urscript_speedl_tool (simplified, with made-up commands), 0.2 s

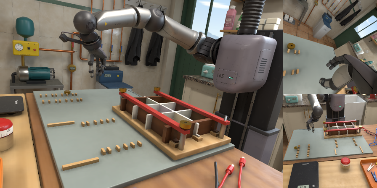R -164 131 735, 2 100 0, 30 0 95, 36, tips 12 15 104, 20 63 105, 5 64 105, -8 34 55. Base. Camera 261, 3 25 97, 99 -12 0

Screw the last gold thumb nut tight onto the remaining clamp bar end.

speedl(in_tool([0.178, 0.061, -0.001, 0.02, 0.00, -1.80]), a=5)
rq_move(144)
set_thumb([0.000, 0.000, 0.000])
set_index([0.000, 0.000, 0.000])
set_middle([0.000, 0.000, 0.000])
set_ring([0.000, 0.000, 0.000])
set_base([0.000, 0.000, 0.00])
